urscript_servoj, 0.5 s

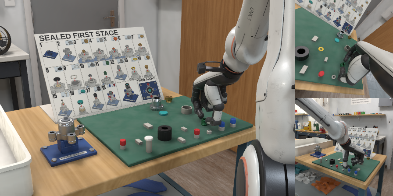R joints 46 13 117 40 26 -73, 515 -349 21, 1 0 -100, 95 -31 1, 14, tips 25 41 154, 25 91 157, 9 62 105, -14 57 94, -30 56 84. Torso joints 448. Base. Camera -97 340 406, 75 -57 -32, -61 -79 0
servoj([0.7975, 0.2256, 2.0397, 0.6954, 0.4606, -1.2790])
rq_move(229)
set_thumb([0.025, 0.041, 0.154])
set_index([0.025, 0.091, 0.157])
set_middle([0.009, 0.062, 0.105])
set_ring([-0.014, 0.057, 0.094])
set_little([-0.030, 0.056, 0.084])
set_torso([0.448])
set_base([0.000, 0.000, 0.0000])

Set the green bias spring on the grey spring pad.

servoj([0.7964, 0.2374, 2.0499, 0.7443, 0.4427, -1.3199])
rq_move(231)
set_thumb([0.024, 0.044, 0.154])
set_index([0.025, 0.089, 0.157])
set_ring([-0.014, 0.057, 0.093])
